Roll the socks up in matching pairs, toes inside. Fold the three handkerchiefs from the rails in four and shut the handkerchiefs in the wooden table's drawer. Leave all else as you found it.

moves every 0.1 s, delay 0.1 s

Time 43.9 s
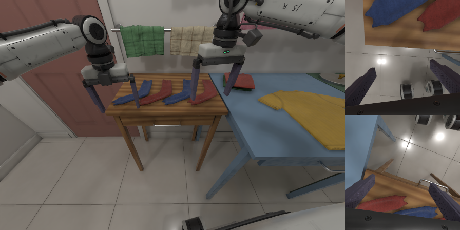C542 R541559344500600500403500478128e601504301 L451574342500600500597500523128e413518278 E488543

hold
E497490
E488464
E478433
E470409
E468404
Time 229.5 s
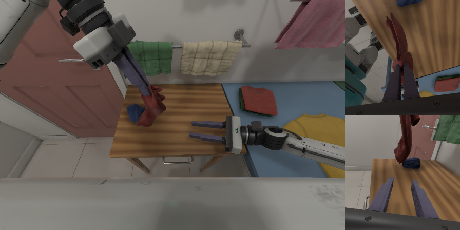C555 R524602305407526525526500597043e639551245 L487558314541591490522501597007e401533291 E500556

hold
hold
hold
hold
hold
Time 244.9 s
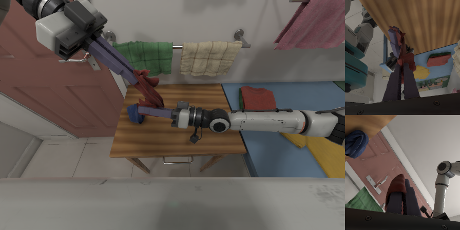C555 R476577313402505520482431430004e613556284 L481548315567573486521500598007e391539281 E500556

R501497499482501504500
R502497499482501504500
R502497499482501504500
R501497499482501504500
R501497500482501504500e500494502
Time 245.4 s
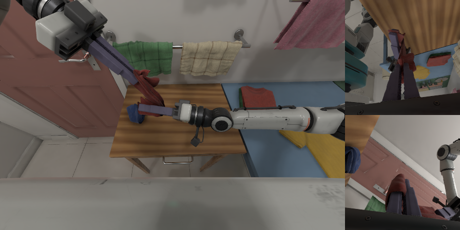C555 R477575313402505521486411457004e614553285 L481548315567573486521500598007e391539281 E500556

R501498500482501504500
R501498499482501504500
R502498499482501504500
R502498500482501504500
R501497499483501504500e501496501
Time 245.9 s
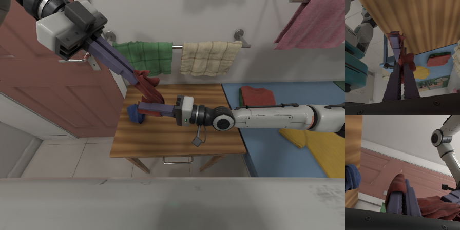C555 R477574313402506521492401489004e615551285 L481548315567573486521500598007e391539281 E500556

R501497499483501504500
R501498499482501505500
R501497499482500505500e501496501
R502497499482500504500
R502498499482501504500
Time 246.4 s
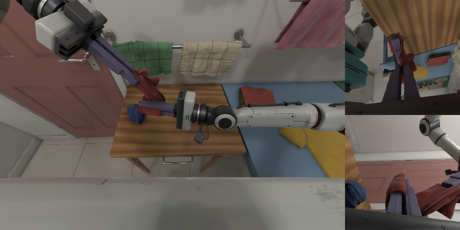C555 R478572312402505520500402522004e615549286 L481548315567573486521500598007e390539281 E500556

R501498499482501504500
R501498500483501504500
R501499500489501502500
hold
hold
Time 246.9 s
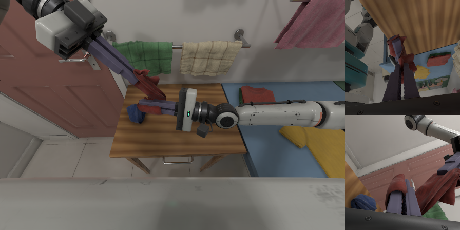C555 R478570312402505520506413548004e616548285 L481547315567573486521500598007e391539281 E500556

hold
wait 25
L498500497
L498500493501500501500
L497501489502499502500
L497503486503499502500
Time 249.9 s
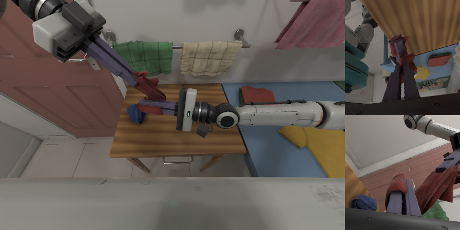C555 R478570312402505520506413550004e616548285 L481548313566574487521499598007e390539280 E500556

L496505485504500503500
L496506484504500503500
L497507485503499503500
L497509485503499503500
L497510486504500504500
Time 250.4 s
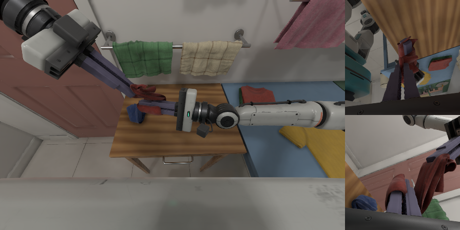C555 R478570312402505520506413550004e616548285 L480551305562578494519493598007e385539275 E500556

L497511488504500504500
L497513489503500504500
L498513490503500503500
L498513492503500503500
L498514493503500504500
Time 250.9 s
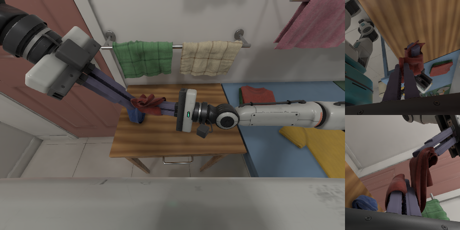C555 R478570312402505520505413550004e616548285 L479558300558581501518485597007e382539270 E500556

L499514494503500504500
L499514495503499504500
L499514496503499504500
L499514497502500504500
L499513498502500504500
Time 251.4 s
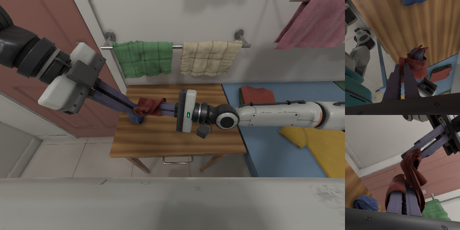C555 R478571311402506520505414550004e616548285 L480564299553584509518478596007e380540268 E500556

L499512499502500504500
L499510499501500504500
L499508498500500503500
hold
hold
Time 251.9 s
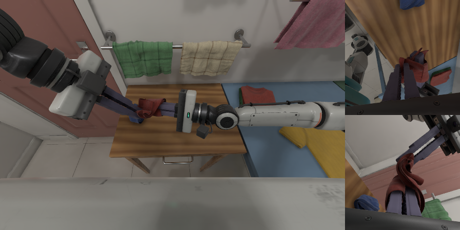C555 R478571312402506520505414550004e616548285 L480568300550585514518474595008e381541269 E500556

L498504497498500502500
hold
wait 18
L498504496
L498504495498500502509
L497505494
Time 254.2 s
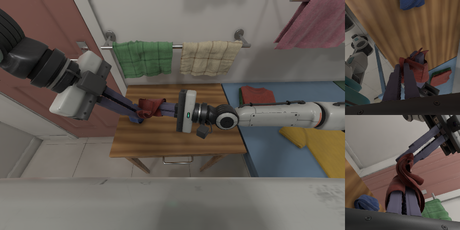C555 R478571312402506520505414550004e616548285 L480568300550586514518474595008e381541269 E500556

L497505493498500502517
L498504494
L499502495499500500505
L499502493498500500500
L499502491496501501500
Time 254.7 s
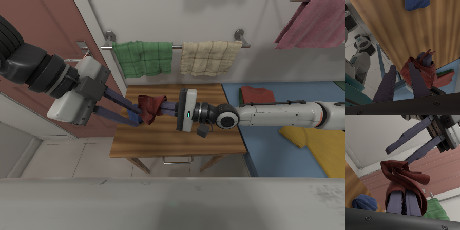C555 R479570312402505520506413550004e616548285 L479569297549586512518476595030e380541268 E500556

L498503489493501502500
L498503487491500502505
L497503487491500502500
L496502489492500502500
L494498493493500502500
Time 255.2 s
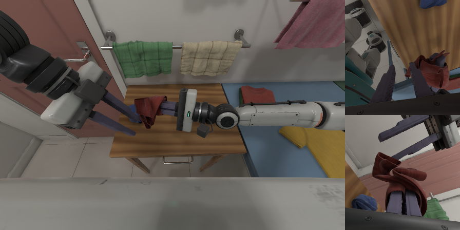C555 R479570312402505520506413550004e616548285 L478571290546589500519490598035e381541269 E500556

L493492497494501501500
L491486499495501501500
L490480500496500501500
L489475502496500501500
L489474503496500501500
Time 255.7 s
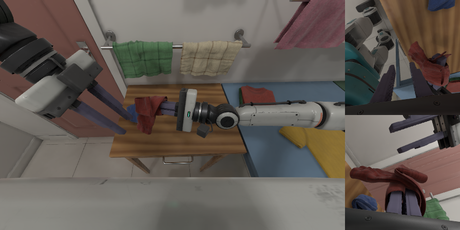C555 R479570312402505520506413550004e616548285 L474565289545589491520500598035e381538270 E500556

L493483502
L497494501
hold
hold
hold
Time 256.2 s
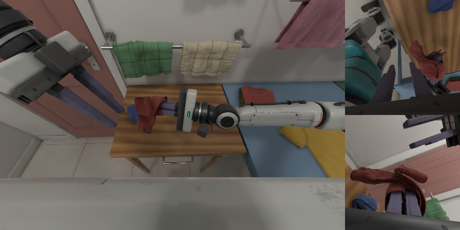C555 R479570312402505520506413550004e616548285 L471558290544589488520503598035e382535271 E500556

hold
hold
hold
hold
hold
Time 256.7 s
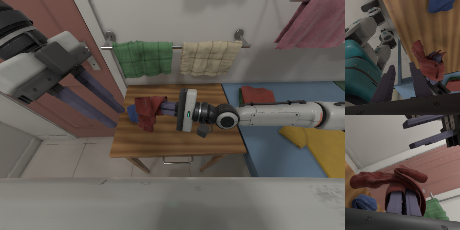C555 R479570312402505520506413550004e616548285 L471558290544589488520503598035e382535271 E500556

hold
hold
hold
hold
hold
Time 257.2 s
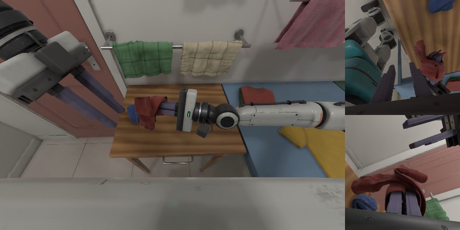C555 R479570312402505520506413550004e616548285 L471558290544589488520503598035e382535271 E500556

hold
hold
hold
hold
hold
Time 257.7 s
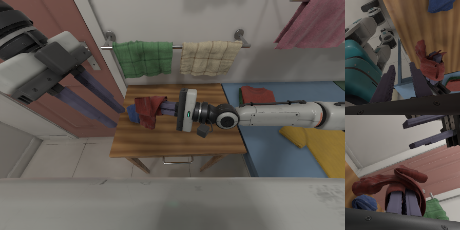C555 R479570312402505520506413550004e616548285 L471558290544589488520503598035e382535271 E500556

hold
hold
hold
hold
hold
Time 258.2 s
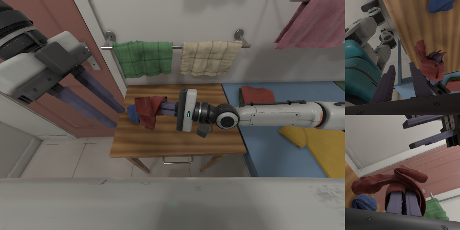C555 R479570312402505520506413550004e616548285 L471558290544589488520503598035e382535271 E500556

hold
R500500500519499496500
R500500500538498492500e500497501
R500500500544498490500
R500500500544498490500
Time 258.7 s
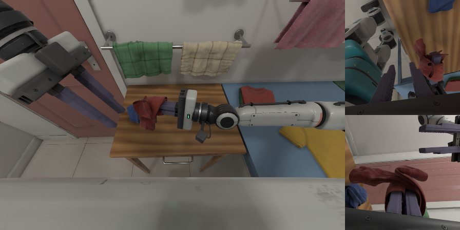C555 R479570312402505520498401515004e616548285 L471558290544589488520503598035e382536271 E500556

R500500500545497490500
R500500500545497490500e500498501
R500500500545498490500
R500500500545498490500
R501500500545498490500
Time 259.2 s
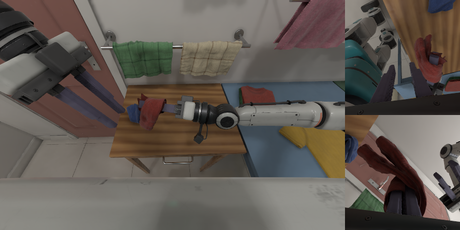C555 R478570312402505520483425436004e616548285 L471558290544589488520503598035e382536271 E500556

R500500500543498491500
R500500500527498494500
hold
R500500501501500500500
hold
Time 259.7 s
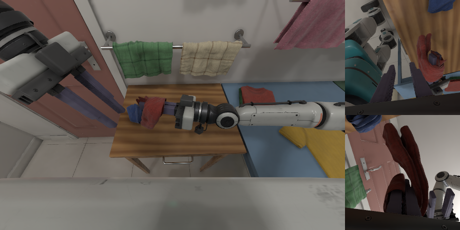C555 R479570312402505520479466408004e616548285 L471558290544589488520503598035e382536271 E500556

R500500500
hold
hold
hold
hold
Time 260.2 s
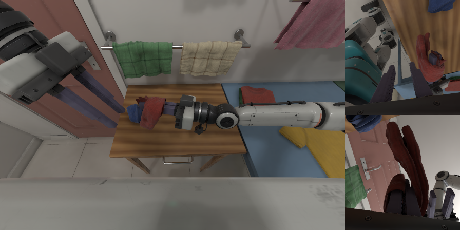C555 R479570312402505520480466408004e616548285 L471558290544589488520503598035e382536271 E500556

hold
hold
hold
hold
hold
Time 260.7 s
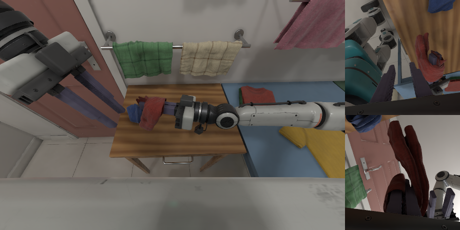C555 R479570312402505520479466408004e616548285 L471558290544589488520503598035e382536271 E500556

hold
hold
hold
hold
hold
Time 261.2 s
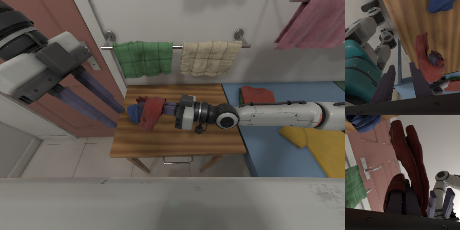C555 R479570312402505520479466408004e616548285 L471558290544589488520503598035e382536271 E500556

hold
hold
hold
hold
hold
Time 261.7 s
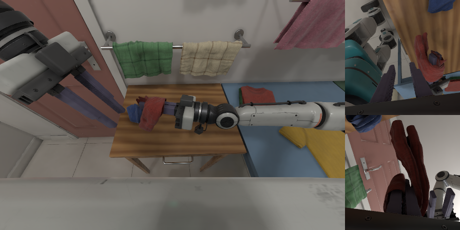C555 R479570312402505520479466408004e616548285 L471558290544589488520503598035e382536271 E500556

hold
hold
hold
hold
R498502500494500501500e498499502 L499499500499500500500
R496504500488501502500 L498498501
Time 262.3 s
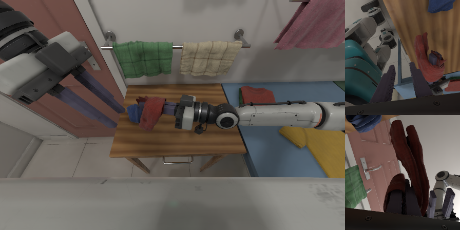C555 R479570312402505520479466408004e616548285 L471558290544589488520503598035e382536271 E500556

R494505501485501503500e495502504 L496496502499501501500
R494505501485500503500e494502505 L494495503498501501500
R494505501485500502500e494503504 L492494504
R493506502485500502500e493504504 L491494504498501501500
R492507501485500502500e492503505 L491494504497501501500
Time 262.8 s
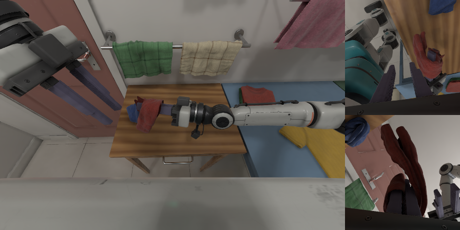C555 R476572313402506520481444419004e613549287 L468556291543589485521506598035e382535272 E500556

R492508501485500502500e492503505 L492496504497501501500e499494499
R491507502484500502500e492504505 L492496505497501501500e498491498
R491507501484501502500e491504505 L492496506e499492499
R491508501485501501500 L493497506498500501500e500493500
R491509502485500501500 L494498506497501501500e501494500
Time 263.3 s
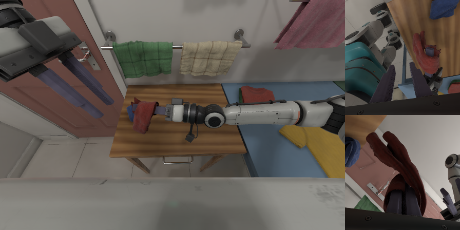C555 R471577313402508518483421441004e609551290 L463553294541589480522511597035e382532271 E500556

R490508502484500501500 L495499507497501501500e501497503
R490509502484501501500 L495500507498501501500e503501504
R490508502485501500500 L496500507498501501500e503499505
R490508501485501500500 L496501508497501501500e503496505
R490509501484501500500 L496501508497501501500e503495505
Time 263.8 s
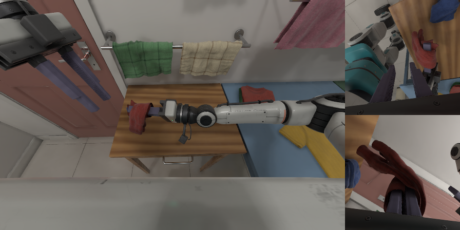C555 R465581314402511516484407467004e603554292 L460552297540588475524517596035e383530273 E500556

R490510502484502500500 L497502508497501501500e502496505
R490509502484502500500 L497503508497501501500e504497506
R491509502485502499500 L496504509497501501500e502496505
R491509502485502499500e489498507 L496504510498500502500e503495504
R491508502485502499500e489497507 L496505509498500502500e504496504
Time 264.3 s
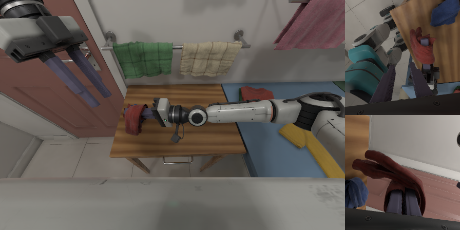C555 R460587315402517514483402496004e597555295 L458555302538587468525523594035e385529276 E500556

R491508501484502499500e488494508 L497506509497501501500e504497505
R491507502484502499500e488491508 L496506510497501501500e505496505
R491508502484502499500e487491508 L496507510497501501500e505497505
R492507502485503498500e488490508 L496507510497501501500e504497507
R492507501485503497500e488489508 L497508511497501501500e504495506
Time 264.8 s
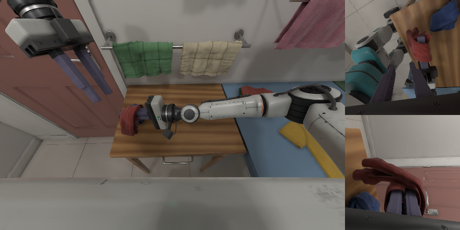C555 R455590316403522512481405526004e591552299 L456557307535586463526529592035e387526279 E500556

R492506501485503498500e487488508 L497509511498501501497e504494506
R494506501485504498500e488486507 L497508510498501501500e505496505
R494505501485504497500e487485507 L497507508498500501500
R494505501485504497500e487484507 L498506506499500501500
R495505500486504497500e488485506 L499505505
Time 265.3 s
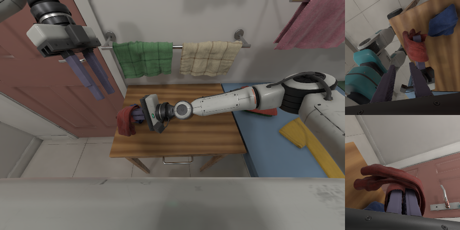C555 R451594316405530511480417552004e584546302 L454561313533585458527534590032e390524282 E500556

R498502501491502498500e494491503
L500500500500500500500
hold
hold
hold
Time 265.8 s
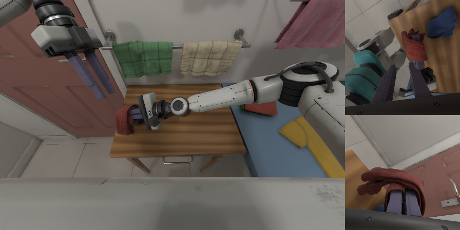C555 R449595316407535510479426564004e581541304 L454562314532585458527535590032e391524282 E500556

hold
hold
hold
hold
hold
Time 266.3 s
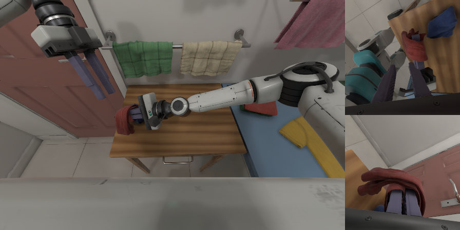C555 R449595316407535510479426564004e581541304 L454562314532585458527535590032e391524282 E500556

hold
hold
hold
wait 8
R499503500 L500501500499501500500
R499506501 Le501496501
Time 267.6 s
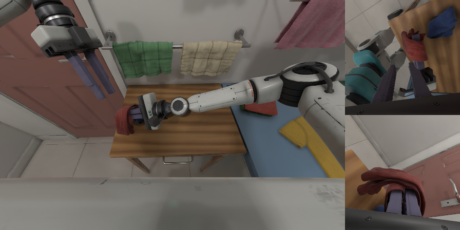C555 R449595316407535510479426564004e581541304 L454562314532585458527535590032e391524282 E500556

R499509502 L500501499
R500511502499501501500 L500502499499500501500e500493499
R500514501 L500504498498500501500
R500514502 L500503498498501501500
R500512501 L500504498498501501500
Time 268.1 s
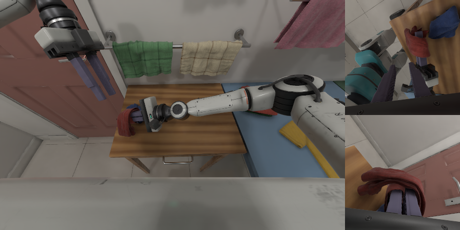C555 R449601317406534510480426564004e581548302 L454563313531584455528537589032e391522283 E500556

R500510500 L500506498497501501500
R500509498 L501507497497501501500
R500508496 L502507496497501501500
R500506493 L502507496497501501500
R500505492 L502508497497501501500
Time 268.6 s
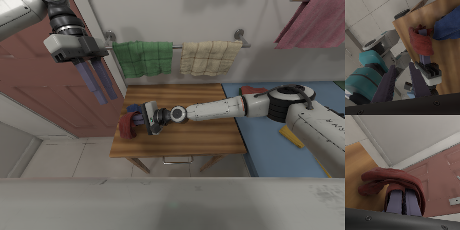C555 R449606316406534510480426564004e581554301 L455567311529582450529543586032e393524284 E500556

R500504491 L503511496496501501500
R500504490 L504512496496501501500
R500504489500500499500 L506513496496501501500
R500503488 L507515496496502502500
R500504489 L508516496496502502500
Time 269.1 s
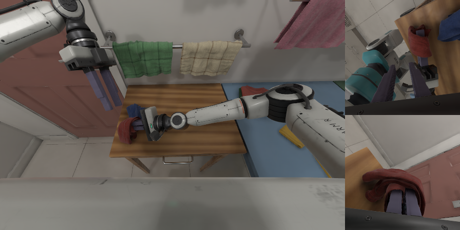C555 R449608311407534510480426564004e581554301 L457573309526578443529550582032e395527286 E500556

R500505489 L509517496496501501500
R500506489499500499500 L511519496496501501500
R499506489 L512520496496501501500
R499506490 L512519496497501501500
R500506491 L512519496498501501500
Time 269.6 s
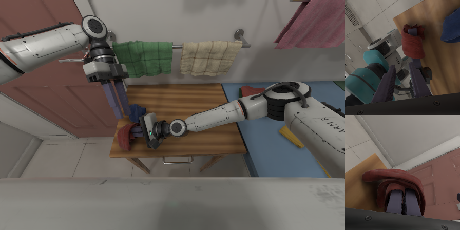C555 R449611305407535510479426564004e579553301 L463583307522574437530557577032e401532291 E500556

R500506491 L512519497
R500506491 L511518498
R500505492 L510516498
R500503493 L509513498
R500502496 L507510499
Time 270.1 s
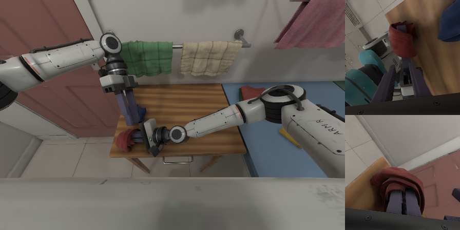C555 R449614300407535510479426564004e578555301 L469593306521573435531558576032e405537293 E500556

R500502497 L505506500
L502503500
hold
hold
hold
L502504495
